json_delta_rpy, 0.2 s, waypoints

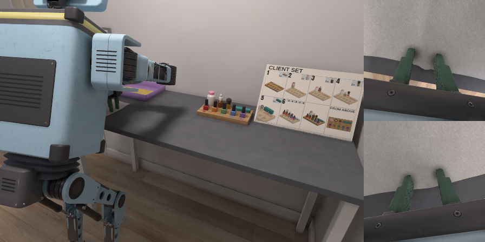R 378 -8 814, 0 0 -100, 97 -22 0, 37. L 425 199 814, 1 0 -100, -97 22 -1, 32. Base. Camera -645 -627 1314, 87 20 -45, 23 -97 1

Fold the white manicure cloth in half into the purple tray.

{"right": {"position": {"x": 0.1, "y": 0.0, "z": -2.0}, "grip": 0.31}, "left": {"position": {"x": 0.6, "y": 0.3, "z": -1.0}, "rotation": {"roll": -0.3, "pitch": 0.0, "yaw": 0.0}, "grip": 0.27}, "base": {"forward": 0.2, "left": -0.2, "turn_left": 0.0}}
